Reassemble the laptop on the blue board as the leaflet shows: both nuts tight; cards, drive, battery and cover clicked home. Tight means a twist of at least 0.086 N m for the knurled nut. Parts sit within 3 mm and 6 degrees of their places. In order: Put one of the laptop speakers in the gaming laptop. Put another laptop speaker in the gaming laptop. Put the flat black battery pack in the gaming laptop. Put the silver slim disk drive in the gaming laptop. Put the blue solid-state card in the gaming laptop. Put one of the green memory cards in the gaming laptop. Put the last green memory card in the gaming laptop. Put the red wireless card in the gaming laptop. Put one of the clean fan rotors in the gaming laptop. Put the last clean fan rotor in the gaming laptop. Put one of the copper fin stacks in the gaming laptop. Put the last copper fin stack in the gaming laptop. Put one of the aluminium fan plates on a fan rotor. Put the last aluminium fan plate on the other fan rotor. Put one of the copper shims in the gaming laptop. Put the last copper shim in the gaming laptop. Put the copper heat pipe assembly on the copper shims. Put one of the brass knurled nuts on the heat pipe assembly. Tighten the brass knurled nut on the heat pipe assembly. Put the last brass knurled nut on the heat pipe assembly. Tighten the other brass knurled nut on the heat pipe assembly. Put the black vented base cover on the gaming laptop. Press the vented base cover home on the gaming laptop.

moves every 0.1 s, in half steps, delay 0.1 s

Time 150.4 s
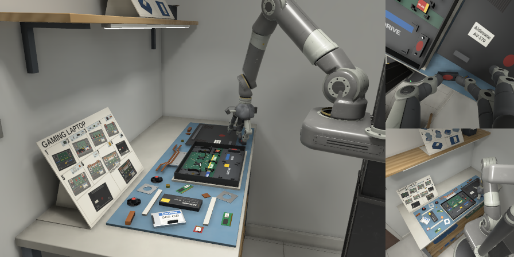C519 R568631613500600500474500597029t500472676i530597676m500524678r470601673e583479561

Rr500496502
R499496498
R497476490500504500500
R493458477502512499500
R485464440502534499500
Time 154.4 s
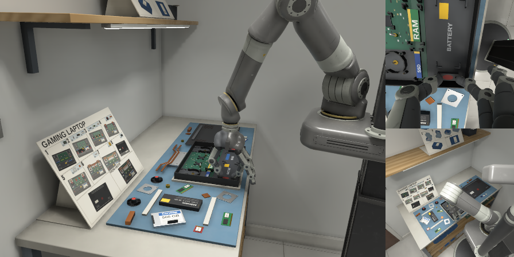C519 R539632516500600501597500476029t500472676i530594676m500524678r470597676e570480472

hold
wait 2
Rt500518494i500503499m500473489r500501499
Rt500510497i500514493m500485494r500512493
Rt500501499i500521487m500499498r500521487
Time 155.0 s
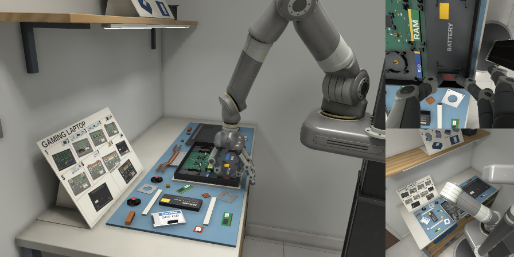C519 R539632516499600501597501476029t500472676i530598675m500524679r470599674e570480472

Rt500497500i500524484m500504500r500521486
Ri500518487m500505500r500516489
Rt500496500i500512491r500510492
Rm500502500r500506495
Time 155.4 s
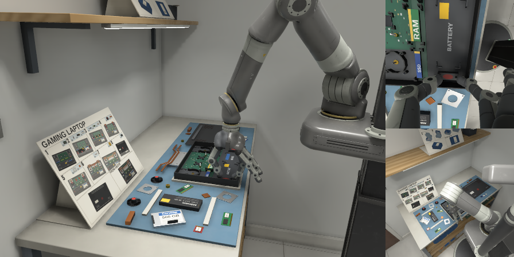C519 R539633516499600501597501476035t500471675i530622659m500528678r470622660e570480472

Rt500497501
R500494500
R500482500t500498501
R502476499t500500501
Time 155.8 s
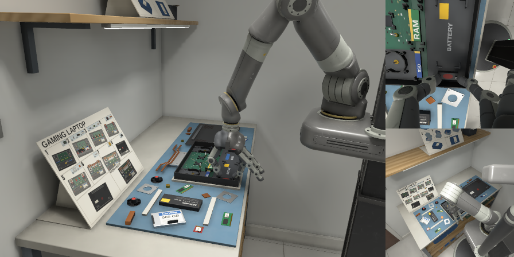C519 R539631516500600501597501476038t500468676i530625657m500528678r470624657e571479472

R501480502t500501500
R500486500
R500492500
R500494500
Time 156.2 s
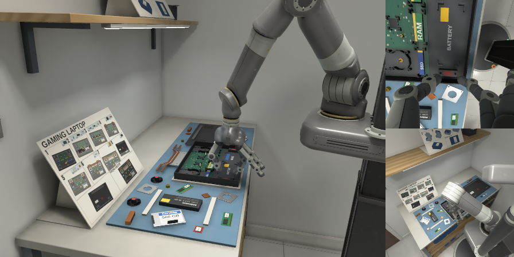C519 R539627516500600501597501476037t500468676i530625657m500528678r470624657e574477472

hold
hold
hold
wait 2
R484496488500484500500t500498500m500503500
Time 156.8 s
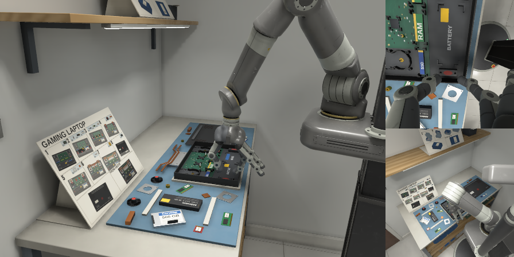C519 R539627516500600501597501476037t500468676i530625657m500528678r470624657e574476471

R466492470500464500500
R445494453500442500500m500502500
R428498439500424500500
R420500433500416500500
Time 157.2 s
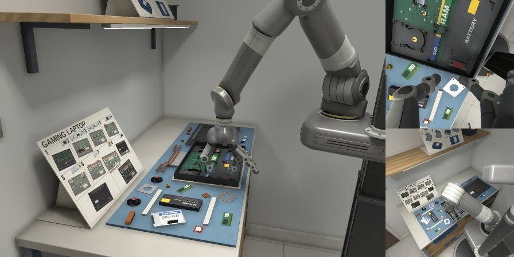C519 R528626506500600501598500518041t500467676i530625657m500531678r470624657e574477470

R419500430498414501500
R419500430498414501500
R420498431500416500500
R423500435500418500500
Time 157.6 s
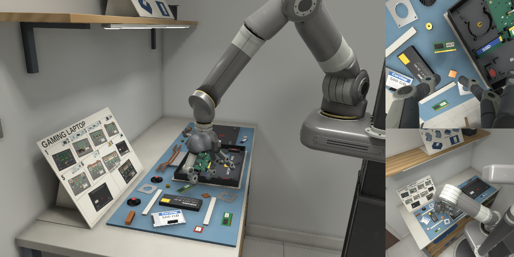C519 R509626491500600501566499575041t500467676i530625657m500531678r470624657e570482469

R430504439498424501500
R449512459498444501500
R470522475499468502500
R486524487499486502500
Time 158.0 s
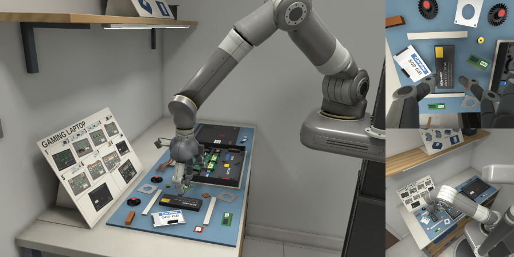C519 R497629482500600500527499596041t500466676i530625657m500531678r470624657e564488469

R494520493
R498514501
R501508502
hold
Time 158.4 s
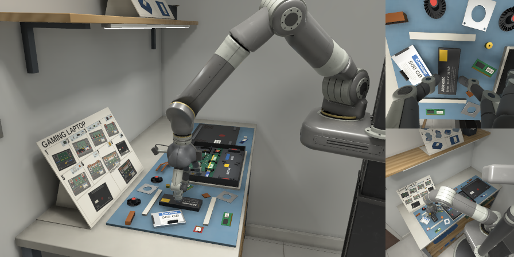C519 R497632481500600500526500597041t500466676i530625657m500531678r470624657e562490470

R500502500
hold
R500500500
hold
hold
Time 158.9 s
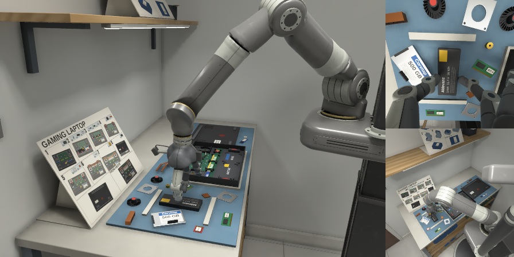C519 R497632481500600500526500597041t500466676i530625657m500531678r470624657e562490470

R498500499
R495504497
R498514499
R500522500
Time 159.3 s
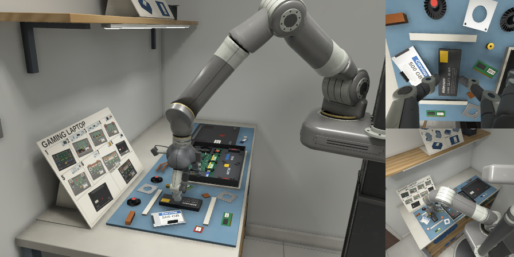C519 R496634480500600500526500597041t500466676i530625657m500531678r470624657e561491469

R500516500
R500506500
hold
hold
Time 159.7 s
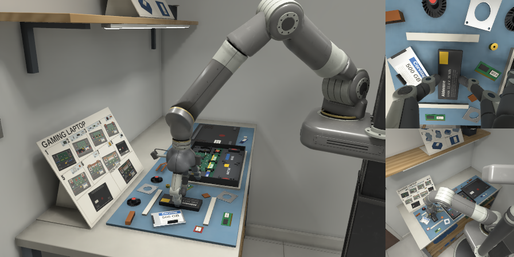C519 R496636480500600500526500597041t500467676i530625657m500531678r470624657e560493469

Rt500506500m500495500
hold
Rm500495500
Rt500506500m500494500
Rt500506500m500494500
